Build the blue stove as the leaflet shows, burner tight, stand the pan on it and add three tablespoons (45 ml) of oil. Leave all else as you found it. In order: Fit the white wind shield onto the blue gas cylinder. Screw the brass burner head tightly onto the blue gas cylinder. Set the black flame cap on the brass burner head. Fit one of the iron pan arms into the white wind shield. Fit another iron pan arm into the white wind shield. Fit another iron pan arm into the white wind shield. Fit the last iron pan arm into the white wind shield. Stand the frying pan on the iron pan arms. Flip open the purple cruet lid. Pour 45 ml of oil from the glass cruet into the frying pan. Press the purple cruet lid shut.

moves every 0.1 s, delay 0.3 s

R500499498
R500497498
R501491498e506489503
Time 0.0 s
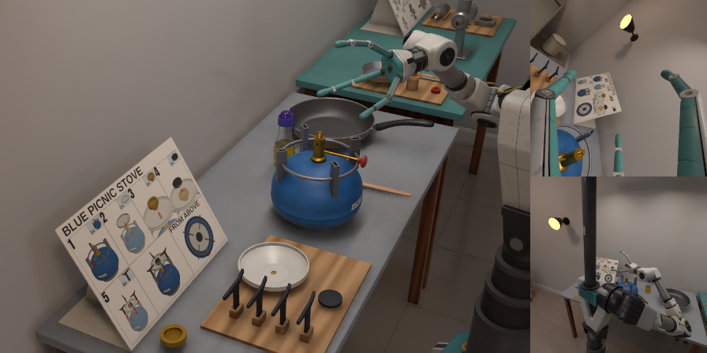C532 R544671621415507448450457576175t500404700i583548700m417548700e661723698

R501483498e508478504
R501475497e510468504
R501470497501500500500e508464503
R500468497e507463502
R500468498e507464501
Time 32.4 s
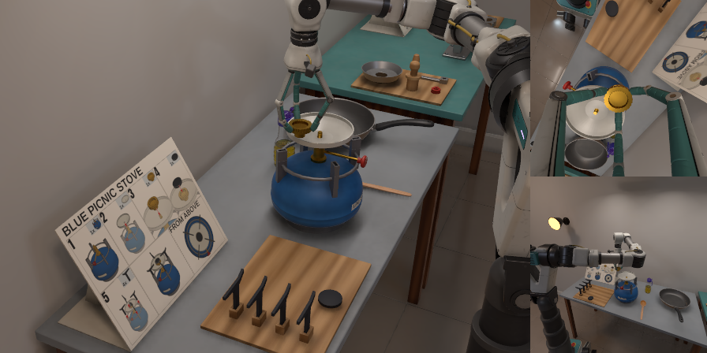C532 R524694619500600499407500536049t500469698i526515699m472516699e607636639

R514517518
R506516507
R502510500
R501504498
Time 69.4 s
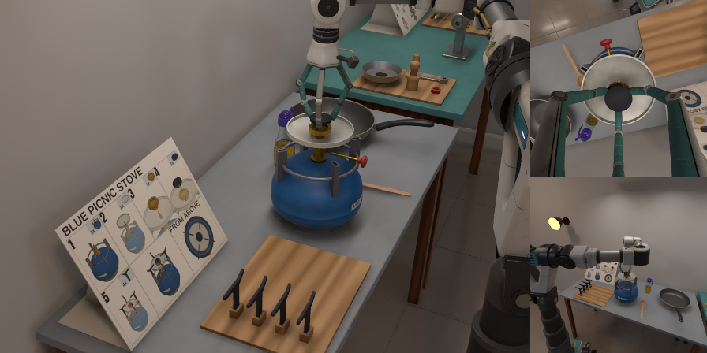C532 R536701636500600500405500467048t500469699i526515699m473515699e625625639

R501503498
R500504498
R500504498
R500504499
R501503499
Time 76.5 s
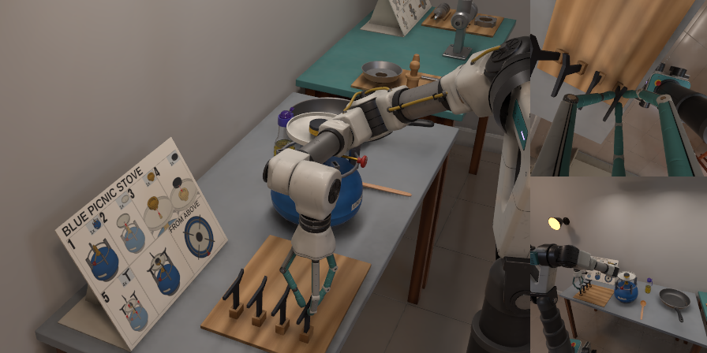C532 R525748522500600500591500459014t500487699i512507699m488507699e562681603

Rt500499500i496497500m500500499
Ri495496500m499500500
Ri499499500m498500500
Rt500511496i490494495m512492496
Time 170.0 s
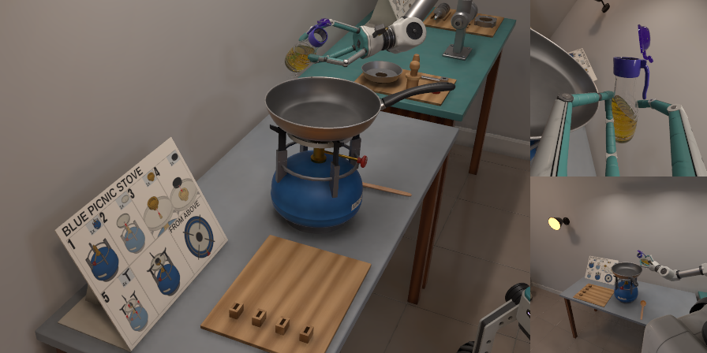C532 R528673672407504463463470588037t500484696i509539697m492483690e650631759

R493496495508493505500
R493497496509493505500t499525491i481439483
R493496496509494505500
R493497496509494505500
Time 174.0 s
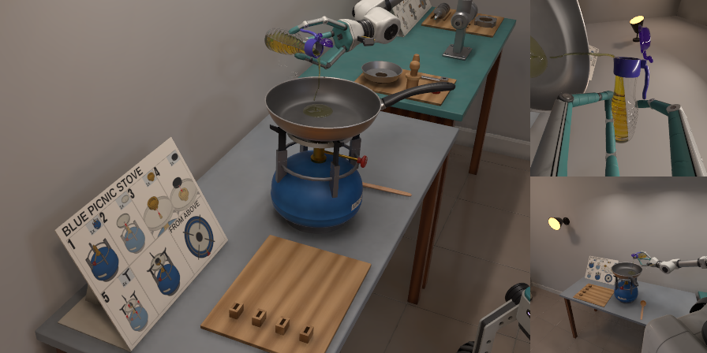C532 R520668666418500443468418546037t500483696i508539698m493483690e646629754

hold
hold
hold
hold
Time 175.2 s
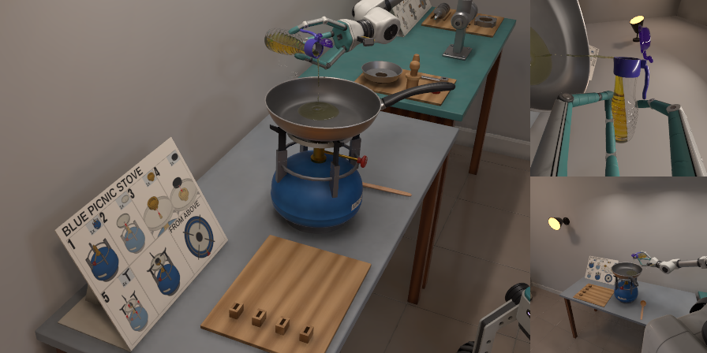C532 R520668666418500443468418546037t500483696i508539698m493483690e646629754

hold
hold
hold
R503497499
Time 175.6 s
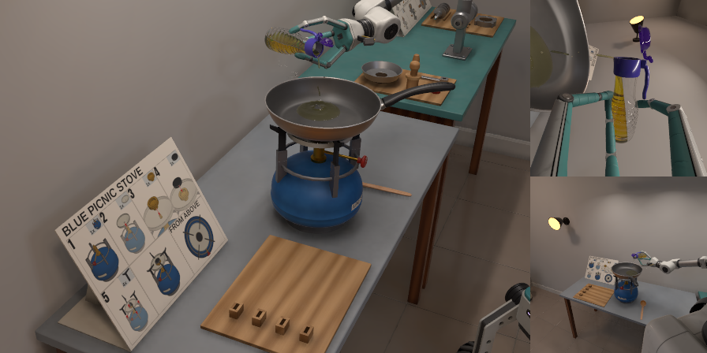C532 R520667666418500443468418546037t500483696i508539698m493483690e646629754

hold
hold
hold
R502497499
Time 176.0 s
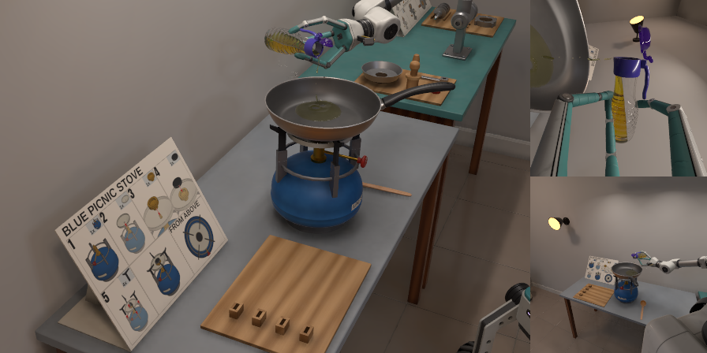C532 R520667666418500443468418546037t500483696i508539698m493483690e646629754

hold
hold
hold
hold
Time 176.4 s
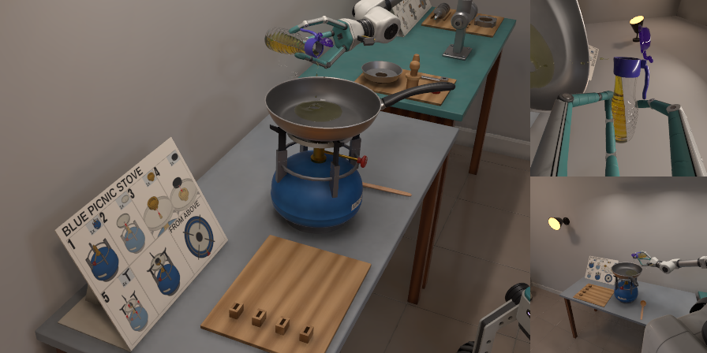C532 R520667666418500443468418546037t500483696i508539698m493483690e646629754

hold
hold
R503497498
hold
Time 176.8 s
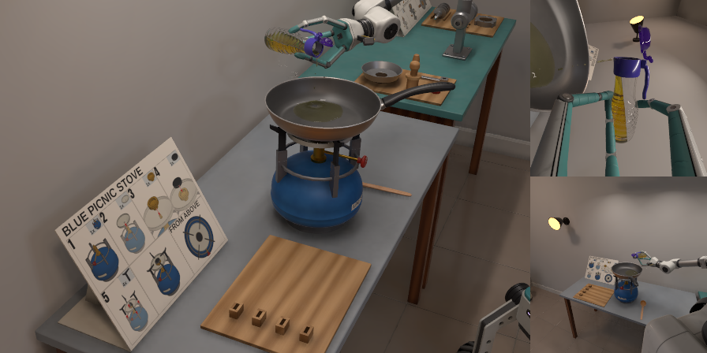C532 R520667666418500443468417546037t500483696i508539698m493483690e646629754

hold
R502497499
hold
hold
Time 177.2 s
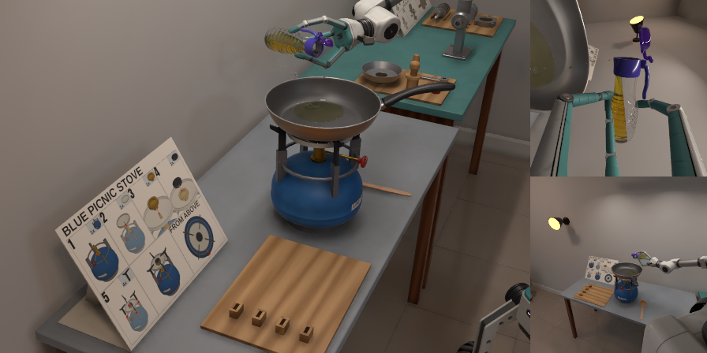C532 R520667666418500443468418546037t500483696i508539698m493483690e646629754

hold
hold
hold
hold
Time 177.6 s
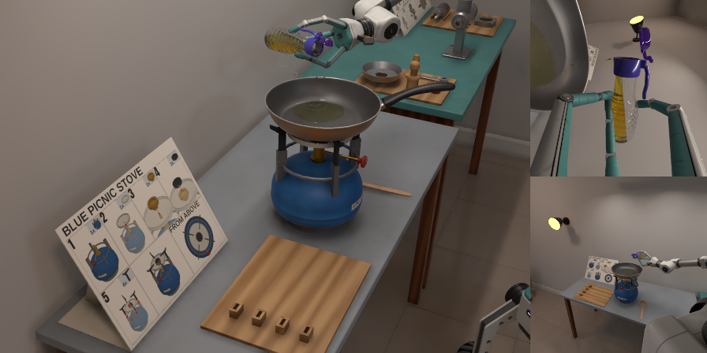C532 R520667666418500443468418546037t500483696i508539698m493483690e646628754

hold
R503496499
hold
hold
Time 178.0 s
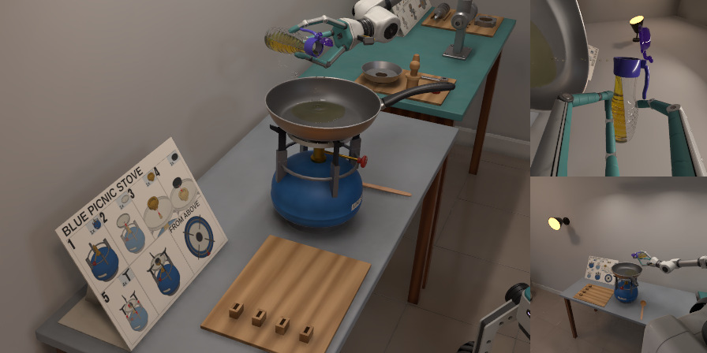C532 R520667666418500443468418546037t500483696i508539698m493483690e646628754

hold
R502501499498500498500
R501505499495500495500
R501509499491500491500
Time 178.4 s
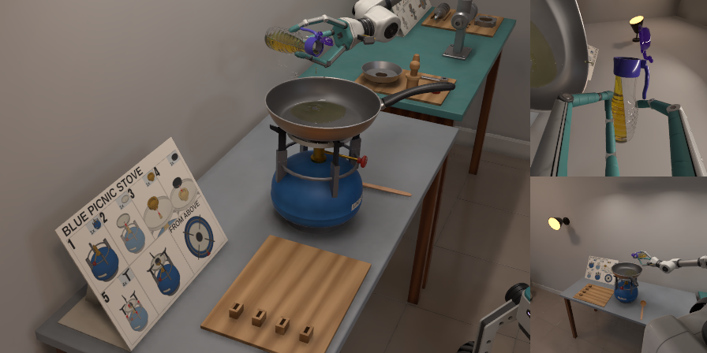C532 R520667666418500443468418546037t500483696i508539698m493483690e646628754

R502509498488501489500
R502507499487501488500
R502504500487500489500
R501502501490500491500
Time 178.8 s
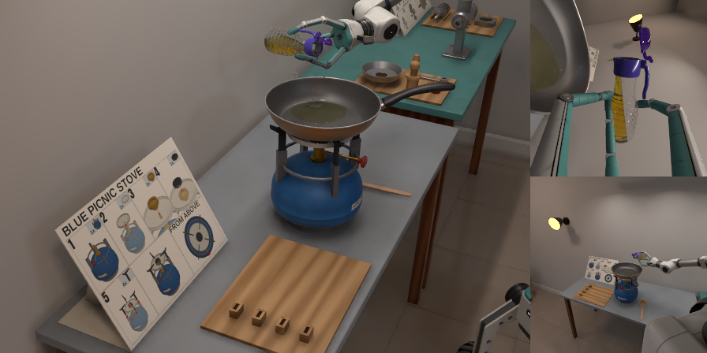C532 R520669666418501443464422551037t500483696i508539698m493483690e646629754

R501500500493500494500
R501499499496500497500
R502498499498500499500
hold
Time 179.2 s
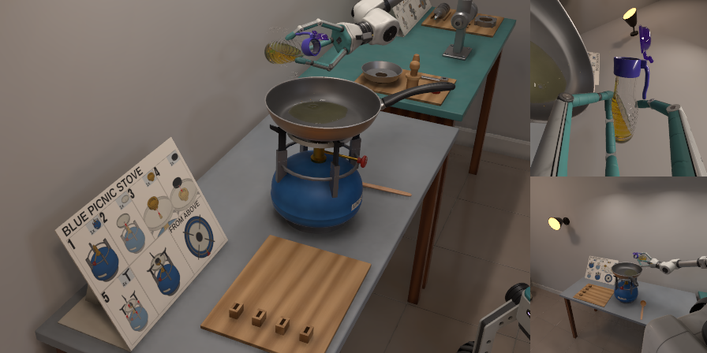C532 R520672667418504443454436561037t500484696i508539698m493483690e645629754

hold
hold
hold
R503496498502500502500
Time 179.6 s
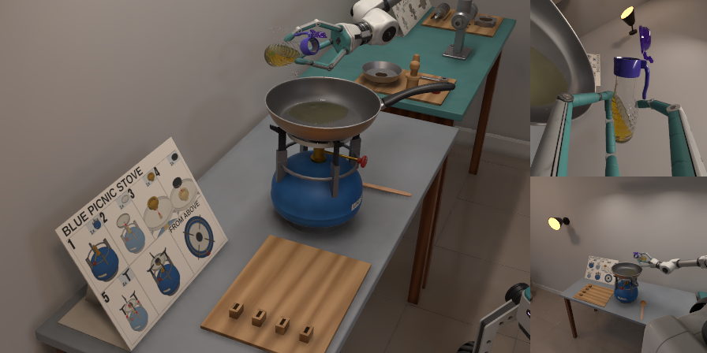C532 R519672667418504442452440564037t500484696i508539698m493483690e645628753

R503495498504500504500
R504494497507500507500e497500497
R504494497509500509500
R504493497511500510500
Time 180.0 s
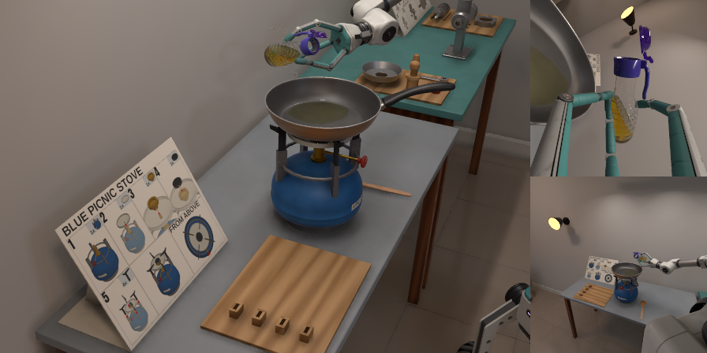C532 R519672667418504442452439564037t500484696i508539698m493483690e645628753

R503493497511500510500
R502491499511500510500
R502491499510500509500
R502490499509500508500
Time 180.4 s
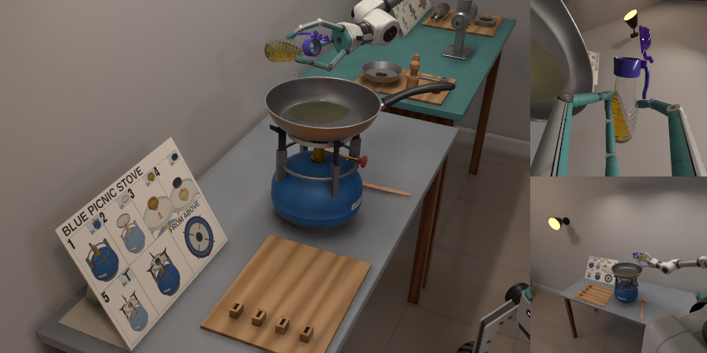C532 R520671666418502443458430557037t500484696i508539698m493483690e645629754

R502491499507500506500
R502493499504500504500
hold
hold
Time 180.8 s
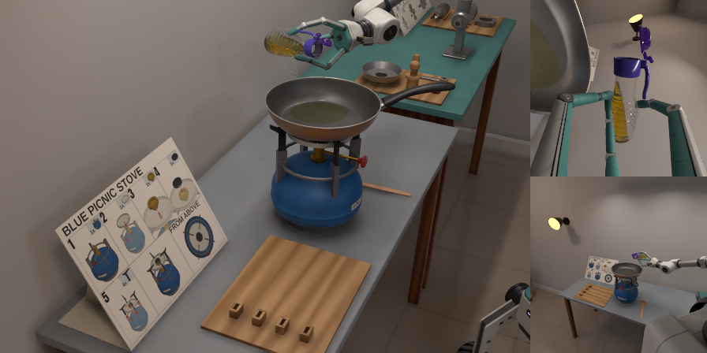C532 R520668666418500443466419548037t500483696i508539698m493483690e646629754

hold
hold
hold
hold
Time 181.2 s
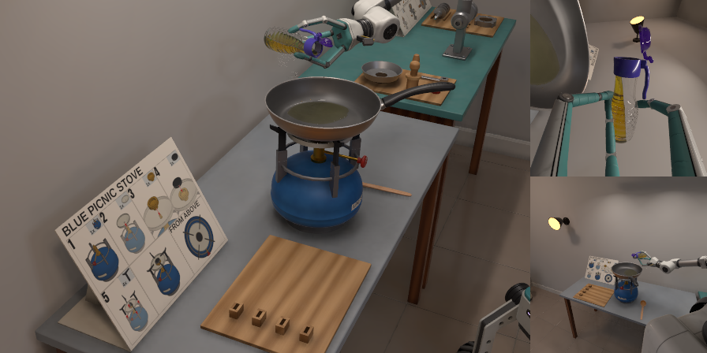C532 R520667667418500443468417546037t500483696i508539698m493483690e646629754

hold
R503497498
hold
hold
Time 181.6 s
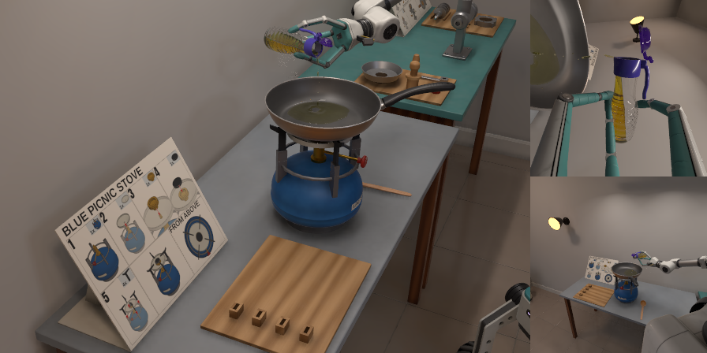C532 R520667667418500443468417546037t500483696i508539698m493483690e646629754

R502497499
hold
R502498499500500500500
R503501498497500497500
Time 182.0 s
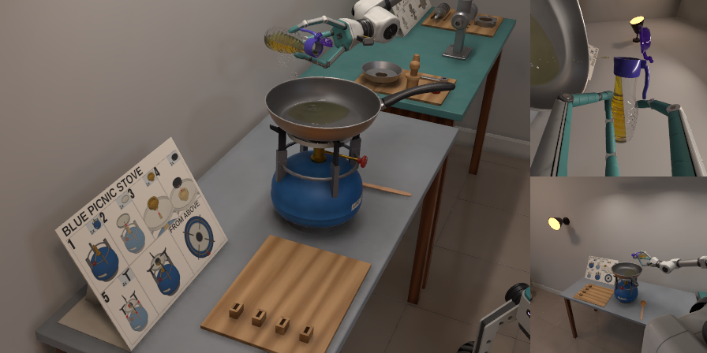C532 R520667666418500443468417546037t500483696i508539698m493483690e646629754

R503505498493500494500
R503507498489500490500
R503507498487500489500
R502505499487500489500
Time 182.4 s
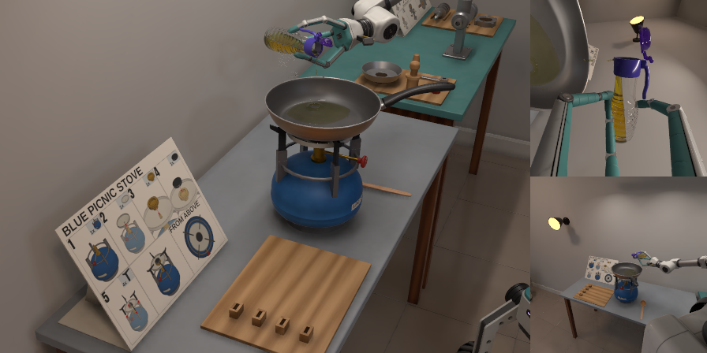C532 R520667666418500443468417546037t500483696i508539698m493483690e646629754

R501504500488500490500
R500502501490500491500
R500501501493500493500
R502500500496500496500
